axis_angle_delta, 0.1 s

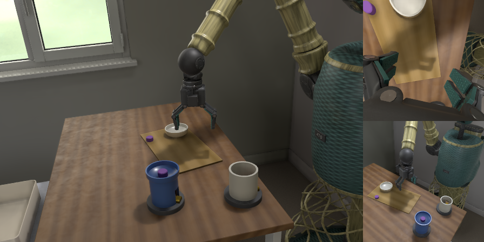R 618 -111 949, 0 0 -100, -96 29 0, 111. Camera 860 928 1451, -17 -90 -41, -97 21 -7

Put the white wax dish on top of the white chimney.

position: 1.2 -5.1 -0.9; rotation: -0.95 -0.28 -0.12 0.4; gripper: 11.2
